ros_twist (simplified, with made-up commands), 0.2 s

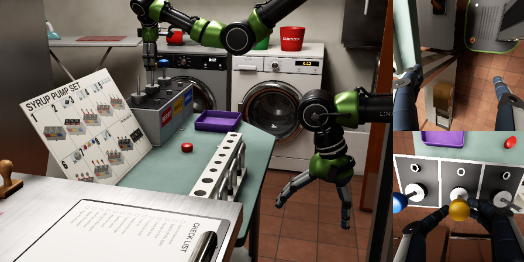R 703 -362 1036, 0 0 -100, -13 99 0, 29, tips 0 -23 145, 12 23 146, -12 23 146. L 130 219 846, 25 0 -97, -97 3 -25, 126, tips 0 75 145, 12 -74 147, -12 -74 147. Base. Camera 181 1076 1340, 23 -91 -34, -97 -24 -1

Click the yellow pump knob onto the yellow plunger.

right_twist: {linear: {x: -0.001, y: 0.002, z: -0.026}, angular: {x: 0.00, y: 0.00, z: 0.00}}
right_gripper: {position: 0.014}
right_thumb: {thumb_x: 0.000, thumb_y: 0.000, thumb_z: 0.000}
right_index: {index_x: 0.000, index_y: 0.000, index_z: 0.000}
right_middle: {middle_x: 0.000, middle_y: 0.000, middle_z: 0.000}
left_twist: {linear: {x: 0.000, y: 0.000, z: 0.000}, angular: {x: 0.00, y: 0.00, z: 0.00}}
left_gripper: {position: 0.126}
left_thumb: {thumb_x: 0.000, thumb_y: 0.000, thumb_z: 0.000}
left_index: {index_x: 0.000, index_y: 0.000, index_z: 0.000}
left_middle: {middle_x: 0.000, middle_y: 0.000, middle_z: 0.000}
cmd_vel: {linear: {x: 0.000, y: 0.000}, angular: {z: 0.00}}
